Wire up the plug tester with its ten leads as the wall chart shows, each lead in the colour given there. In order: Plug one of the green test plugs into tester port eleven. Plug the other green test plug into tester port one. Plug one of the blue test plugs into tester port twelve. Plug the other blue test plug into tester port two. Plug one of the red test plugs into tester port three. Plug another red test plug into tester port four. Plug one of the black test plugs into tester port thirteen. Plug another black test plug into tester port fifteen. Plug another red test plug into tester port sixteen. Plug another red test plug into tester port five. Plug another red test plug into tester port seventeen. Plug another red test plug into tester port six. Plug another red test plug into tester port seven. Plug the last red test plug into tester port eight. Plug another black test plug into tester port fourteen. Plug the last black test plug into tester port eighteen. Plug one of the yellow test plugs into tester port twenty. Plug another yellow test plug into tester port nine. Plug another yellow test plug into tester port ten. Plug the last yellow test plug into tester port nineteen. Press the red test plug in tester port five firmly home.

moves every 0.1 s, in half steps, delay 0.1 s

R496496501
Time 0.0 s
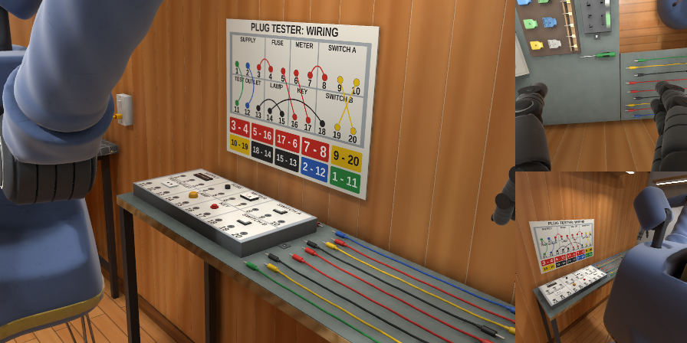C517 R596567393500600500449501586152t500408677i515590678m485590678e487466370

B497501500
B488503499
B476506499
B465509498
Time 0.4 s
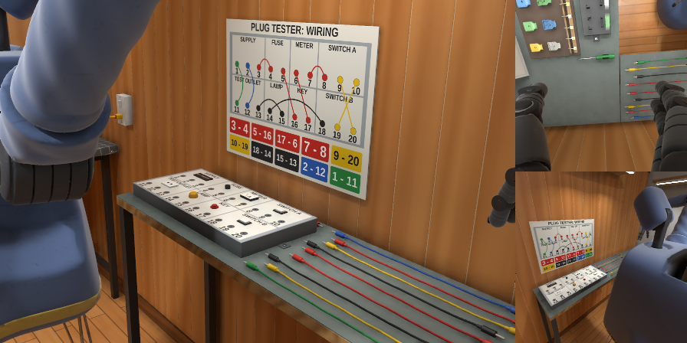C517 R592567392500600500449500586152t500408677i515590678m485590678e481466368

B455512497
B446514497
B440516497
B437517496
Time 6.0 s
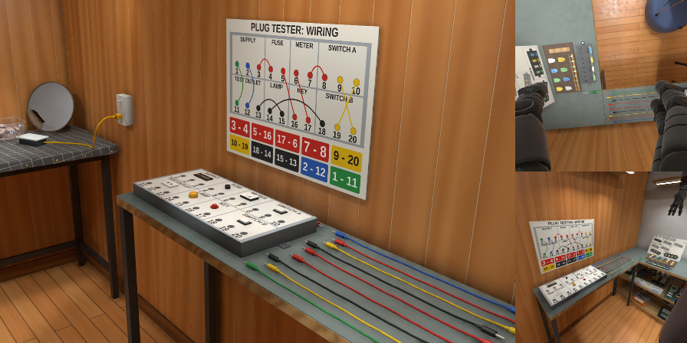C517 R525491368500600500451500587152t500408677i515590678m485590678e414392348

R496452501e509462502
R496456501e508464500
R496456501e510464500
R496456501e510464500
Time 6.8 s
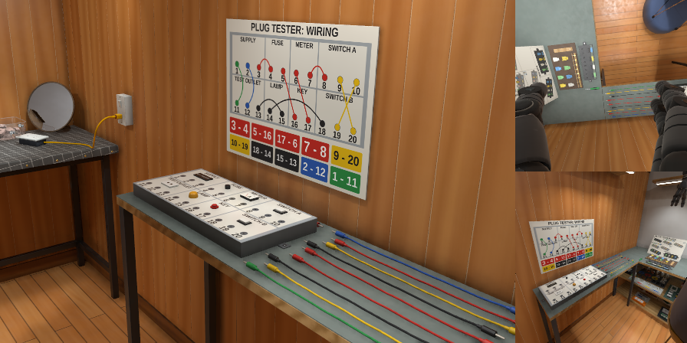C517 R525474368500600500451500587152t500408677i515590678m485590678e414374348

R496462501e512466498
R496468501e511470496
R496474501e512478498
R495480503e510488500
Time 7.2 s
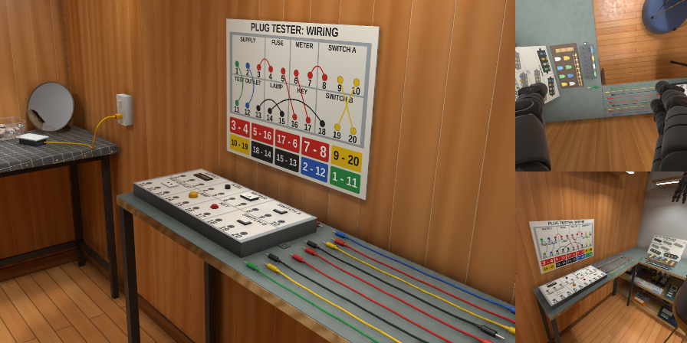C517 R525467368500600500451500587152t500408677i515590678m485590678e415367347

R495486503
hold
hold
hold
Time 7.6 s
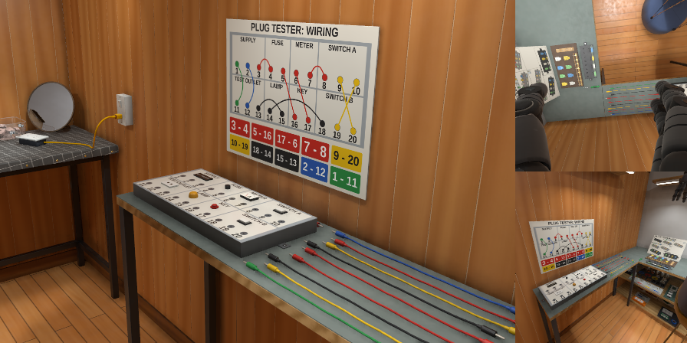C517 R525467368500600500451500587152t500408677i515590678m485590678e415366348

hold
R496488501e510498500
R496478501e510486500
R496472503e510480500
R495478503e510488500
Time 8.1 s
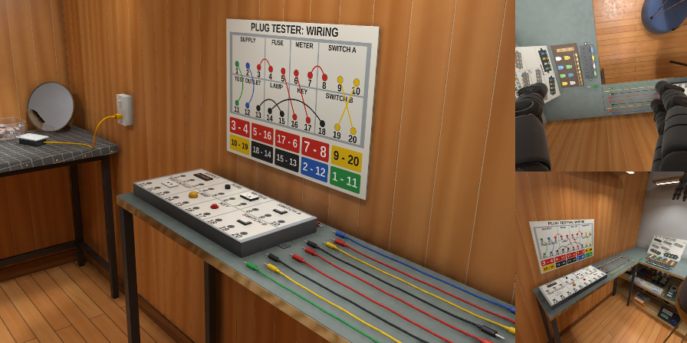C517 R525463368500600500451500587152t500408677i515590678m485590678e415362347

hold
R496496501
hold
hold
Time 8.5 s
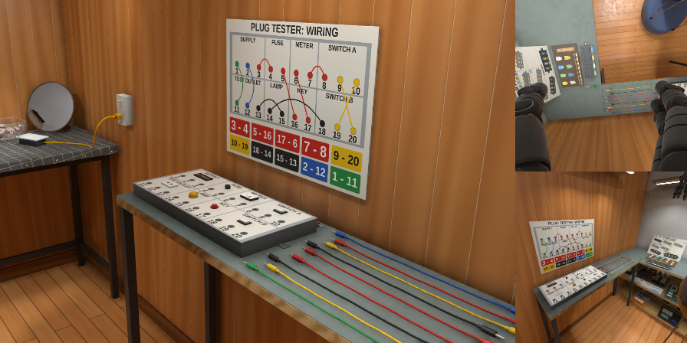C517 R525463368500600500451500587152t500408677i515590678m485590678e415362347

hold
hold
hold
hold
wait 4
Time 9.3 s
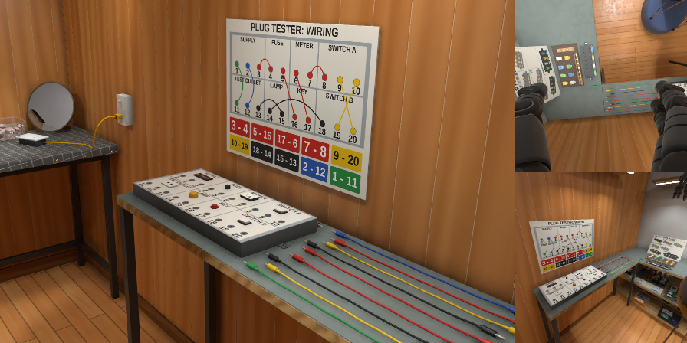C517 R525462368500600500451500587152t500408677i515590678m485590678e415362347

hold
Rt500501500i500499500m500499500
R495502503504504499500t500509500i500491500m500491500
R493508504506510499500t500512500i500488500m500488500
R491518504512518498500t500511499i500489499m500489499
R489526506516524497500t500508499i500490499m500490499e492542451
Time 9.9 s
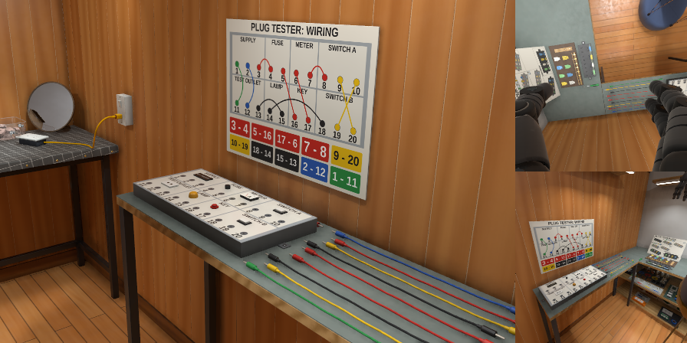C517 R525465369501600504458497590135t500420677i515578678m485578678e414366342

R491536508520528496500t500506500i500489500m500489500e490554441
R493540514522530496500t500506500i500488500m500488500e492574428
R500548518522532496500t500506500i500488500m500488500
R507552523524532495500t500507500i500488500m500488500
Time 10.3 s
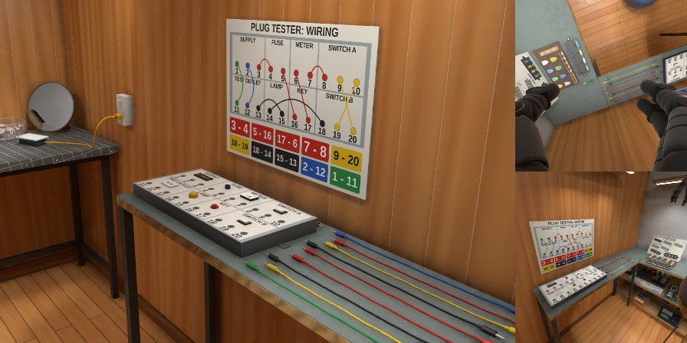C517 R525474371506598518478484596112t500429677i515563678m485563678e410379328

R516558529524532495500t500508500i500488500m500488500
R526560538524530495500t500509500i500488500m500488500
R534562546524530495500t500509500i500488496m500488496
R540562555523532493500t500509500i500488491m500488491
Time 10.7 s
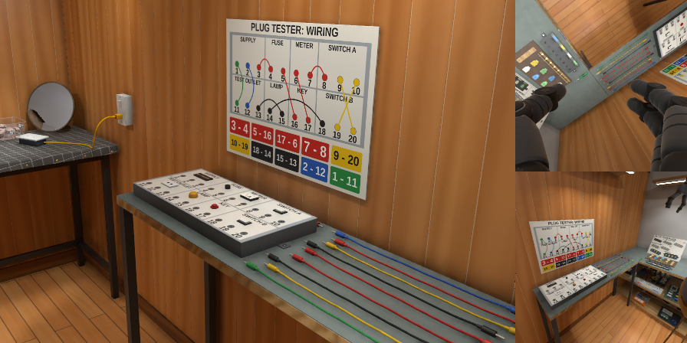C517 R531487379515594532499468595087t500439677i515548677m485548677e412402315

R547560560523532491500t500510500i500487484m500487484
R554558565522532489500t500510500i500488487m500488487
R559554570522532487500t500511494i500489492m500489492
R562550575522532487500t500512488i500490497m500490497
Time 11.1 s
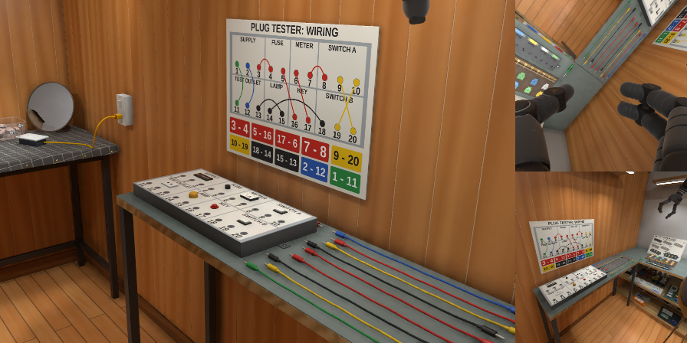C517 R543500393529586541518453586057t500452675i515532661m485532661e418426310

R564544575522532487500t500512484i500490499m500490499
R564540575522532487500t500512488i500487500m500487500
R559532568520530488500t500509494i500495500m500495500
R551524559516526489500t500507498i500495500m500495500
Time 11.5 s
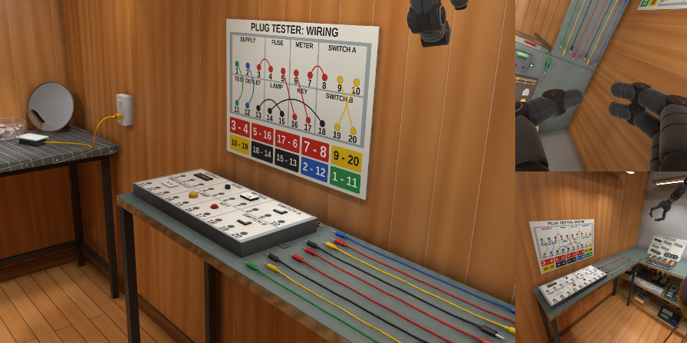C517 R557510407544577546533439572029t500468659i515519660m485519660e426451310

R548520558516526491500t500505500i500497500m500497500e533628524
R551522561518528490500t500505500e533624530
R554526565520532490500t500507500e529614535
R553522563522534489500t500507500
